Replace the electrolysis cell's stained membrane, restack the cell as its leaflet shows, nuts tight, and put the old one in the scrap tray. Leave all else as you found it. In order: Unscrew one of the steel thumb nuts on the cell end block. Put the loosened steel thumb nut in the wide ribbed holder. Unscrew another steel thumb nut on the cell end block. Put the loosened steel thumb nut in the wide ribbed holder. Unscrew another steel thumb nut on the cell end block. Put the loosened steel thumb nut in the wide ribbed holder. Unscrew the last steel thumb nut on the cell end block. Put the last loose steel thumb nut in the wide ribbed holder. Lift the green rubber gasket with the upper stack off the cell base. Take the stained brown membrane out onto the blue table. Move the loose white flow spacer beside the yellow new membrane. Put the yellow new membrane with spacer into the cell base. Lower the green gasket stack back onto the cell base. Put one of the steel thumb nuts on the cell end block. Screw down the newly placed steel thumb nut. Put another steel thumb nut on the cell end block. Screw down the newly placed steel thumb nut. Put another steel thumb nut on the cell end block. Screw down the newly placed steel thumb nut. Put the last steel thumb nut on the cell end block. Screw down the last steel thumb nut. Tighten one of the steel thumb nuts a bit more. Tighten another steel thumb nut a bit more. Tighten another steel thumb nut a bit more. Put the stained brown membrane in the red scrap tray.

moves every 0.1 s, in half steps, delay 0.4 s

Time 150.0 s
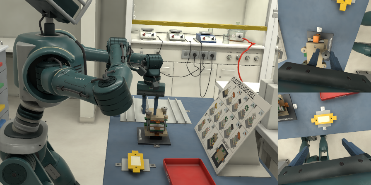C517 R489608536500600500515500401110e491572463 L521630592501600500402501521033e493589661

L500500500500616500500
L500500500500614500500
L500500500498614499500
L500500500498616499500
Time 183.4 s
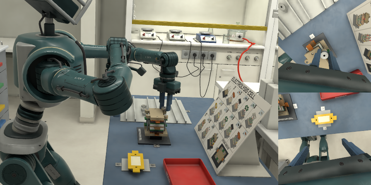C517 R489608536500600500515500401110e491572463 L539631609501600501580500440024e491582667

L507502488499382497500
L510502488498382496500
L512502489498384496500
L514502490499384494500
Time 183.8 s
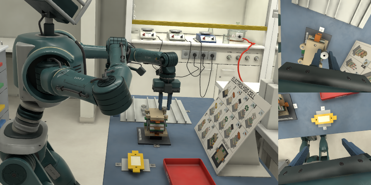C517 R489608536500600500515500401110e491572463 L538631609500600501598500520024e491583666

L514502492500382496500e502512494
L516502493500382496500e502512494
L515502495500382496500e500512496
L517502496502382494500
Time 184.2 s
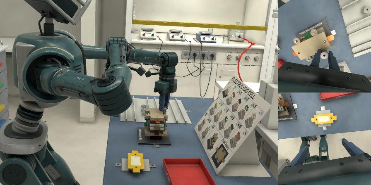C517 R489608536500600500515500401110e491572463 L537630609498600501551500586024e491584666

L515502498503382495500
L514502500503384495500
L513502501502384497500
L512502503502382497500
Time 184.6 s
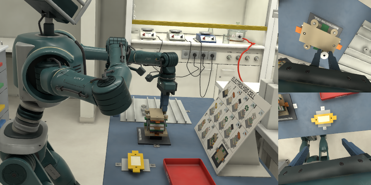C517 R489608536500600500515500401110e491572463 L537630608498600500470500595024e491587666

L511502502504382498500
L510502504503382499500
L508502503501408498500
L505502503501452498500
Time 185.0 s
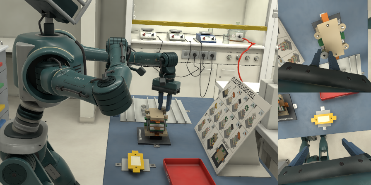C517 R489608536500600500515500401110e491572463 L538630607500600499409500542024e491589665

hold
hold
hold
L503502502501500498515
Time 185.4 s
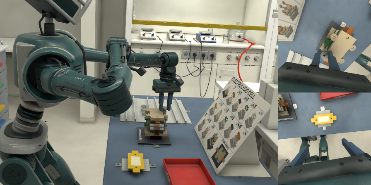C517 R489608536500600500515500401110e491572463 L538630607500600499406500466024e491590665

L503502502501500498509
L502500501
hold
hold
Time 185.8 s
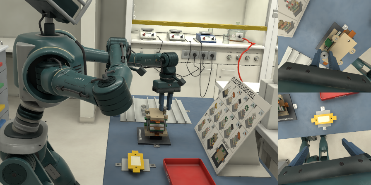C517 R489608536500600500515500401110e491572463 L538630607501600499408500460024e491590665

hold
L500500500500526500500
L500500500500570500500
L500500500500604500500
